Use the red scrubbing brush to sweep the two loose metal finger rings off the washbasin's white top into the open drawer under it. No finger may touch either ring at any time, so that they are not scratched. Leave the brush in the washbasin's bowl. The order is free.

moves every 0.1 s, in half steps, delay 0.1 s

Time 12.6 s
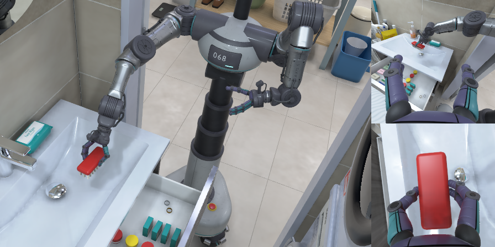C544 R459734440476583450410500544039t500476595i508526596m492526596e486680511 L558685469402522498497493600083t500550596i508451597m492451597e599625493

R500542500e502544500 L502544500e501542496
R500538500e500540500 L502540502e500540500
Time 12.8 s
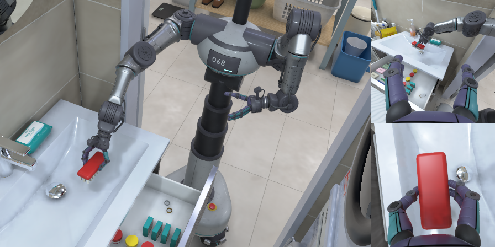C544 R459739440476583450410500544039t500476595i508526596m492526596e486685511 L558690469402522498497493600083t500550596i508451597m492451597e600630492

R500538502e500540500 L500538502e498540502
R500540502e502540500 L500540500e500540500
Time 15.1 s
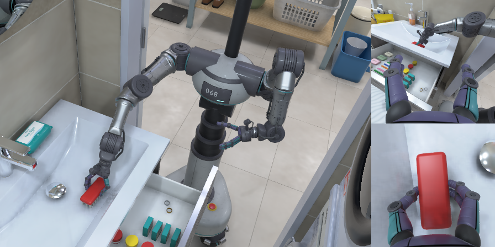C544 R459770440476583450410500544039t500476595i508526596m492526596e486717511 L558721469402522498497493600083t500550596i508451597m492451597e600661494

R500510502
R500510500
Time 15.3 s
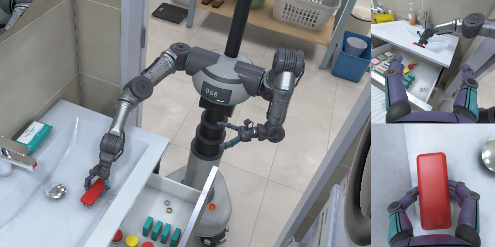C544 R459771440475583450410500544039t500476595i508526596m492526596e486717511 L558721469402522498497493600083t500550596i508451597m492451597e600661494

R500500500
hold
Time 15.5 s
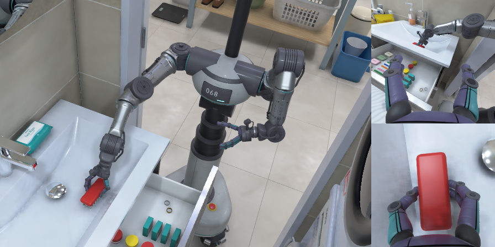C544 R459771440475583450410500544039t500476595i508526596m492526596e486717511 L558721469402522498497493600083t500550596i508451597m492451597e600661494

R500500500
hold
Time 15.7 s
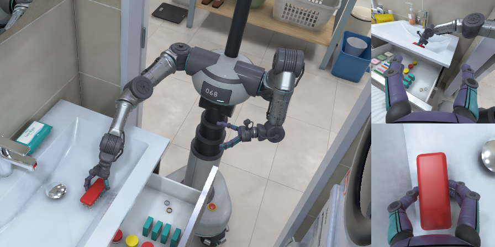C544 R459771440475583450410500544040t500475595i508526596m492526596e486717511 L558721469402522498497493600083t500550596i508451597m492451597e600661494

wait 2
Rt500531486i500471490m500471490
Rt500515496i500486497m500486497
Rt500499500i500500501m500500501
Ri500501500m500501500
Ri500501500
Rt500501500i500501500m500501500
Rt500499500i500501500m500501500
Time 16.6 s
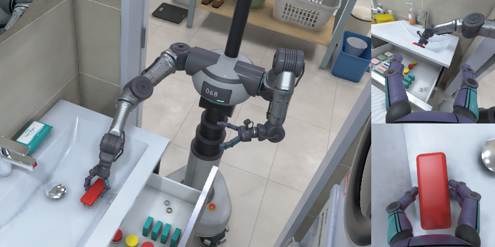C544 R459771440475583450410500544044t500473595i508528597m492528597e486717511 L558721469402522498497493600083t500550596i508451597m492451597e600661494

Rt500494500i500505500m500505500
Rt500493500
Rt500495500i500503500m500503500
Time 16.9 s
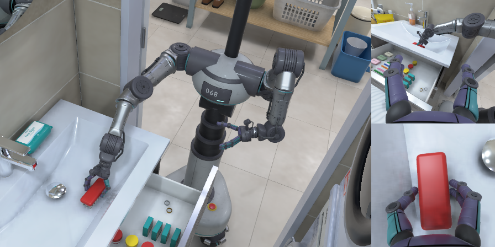C544 R459771440476583450410500544050t500469595i508531597m492531597e486717511 L558721469402522498497493600083t500550596i508451597m492451597e600661494

Rt500499501i500499500m500499500
R503486504t500498501i500502500m500502500
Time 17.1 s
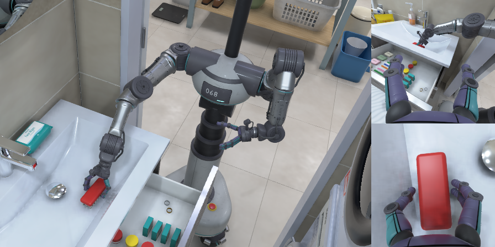C544 R459771440476583450410500544053t500467596i508532597m492532597e486717511 L558721469402522498497493600083t500550596i508451597m492451597e600661494

R503470508t500500501i500501500m500500501
R505450515t500497500i500504500m500504500
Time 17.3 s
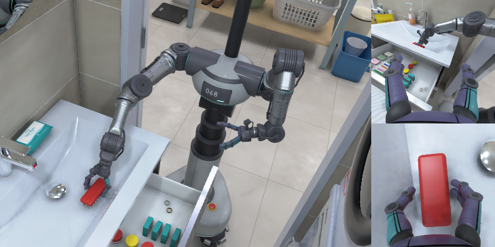C544 R459768441476583450410500544055t500466596i508532597m492532597e484713513 L558721469402522498497493600083t500550596i508451597m492451597e600661494

R510430523i500501500m500501500
R513420528502500500500t500496500i500504500m500504500
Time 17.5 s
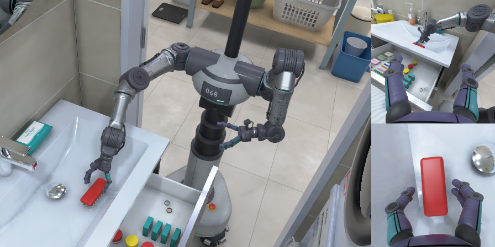C544 R461761443476583450410500544057t500465596i508534597m492534597e481706516 L558721469402522498497493600083t500550596i508451597m492451597e600661494

R516416532i500501500m500501500
R516416534t500497500i500504500m500504500
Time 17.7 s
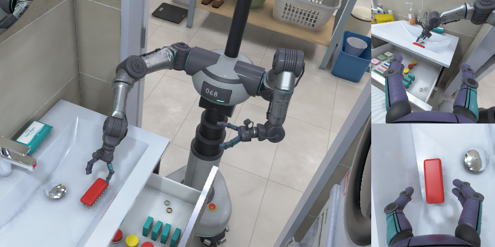C544 R462751446476584451410500544061t500463596i508535597m492535597e478697520 L558721469402522498497493600083t500550596i508451597m492451597e600661494

R514420534i500501500m500500499
R513432528t500498500i500504500m500504500
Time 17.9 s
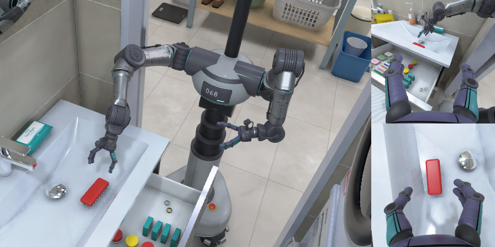C544 R464742450476584451410500544063t500462596i508536597m492536597e477691525 L558721469402522498497493600083t500550596i508451597m492451597e600661494

R510448521t500495500i500506500m500506500
R506470513t500491500i500509500m500510500
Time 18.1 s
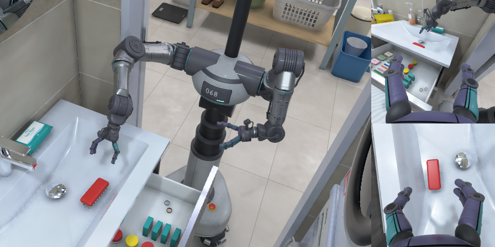C544 R465736453476584451410500544067t500461596i508539597m492539597e476687528 L558721469402522498497493600083t500550596i508451597m492451597e600661494

R503488506t500489500i500511500m500511500
hold
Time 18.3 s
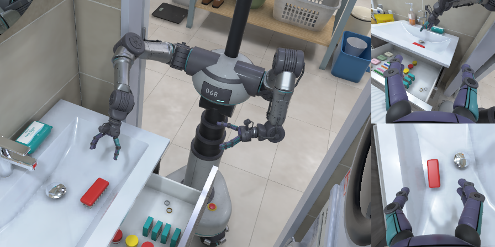C544 R466735453476584451410500544080t500454596i508545597m492545597e476687529 L558721469402522498497493600083t500550596i508451597m492451597e600661494

hold
hold
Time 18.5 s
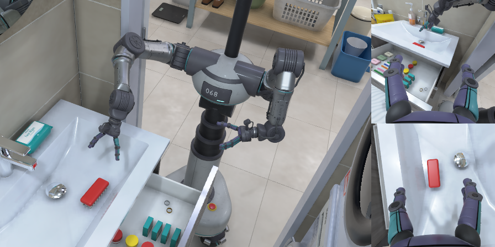C544 R466735453476584451410500544083t500450596i508549597m492549597e476687529 L558721469402522498497493600083t500550596i508451597m492451597e600661494

hold
hold
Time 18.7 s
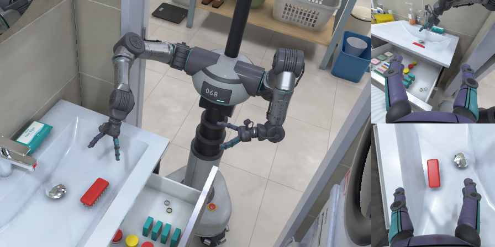C544 R466735453476584451410500544083t500449596i508550597m492550597e476687529 L558721469402522498497493600083t500550596i508451597m492451597e600661494

hold
hold
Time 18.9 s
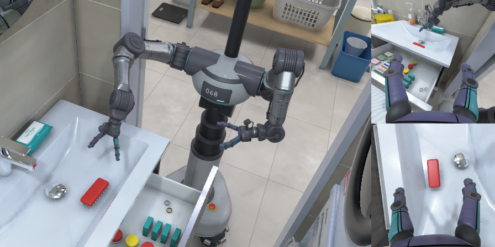C544 R466735453476584451410500544083t500449596i508550597m492550597e476687529 L558721469402522498497493600083t500550596i508451597m492451597e600661494

hold
hold
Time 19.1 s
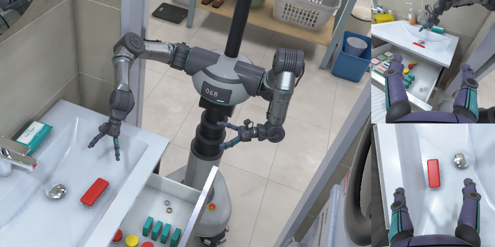C544 R466735453476584451410500544083t500449596i508550597m492550597e476687528 L558721469402522498497493600083t500550596i508451597m492451597e600661494

hold
hold
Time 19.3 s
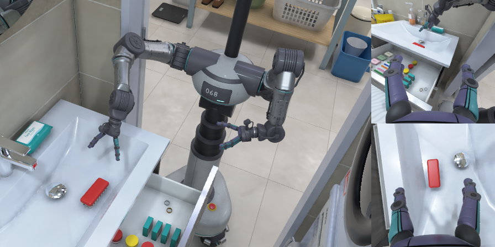C544 R466735453476584451410500544083t500449596i508550597m492550597e476687528 L558721469402522498497493600083t500550596i508451597m492451597e600661494

done
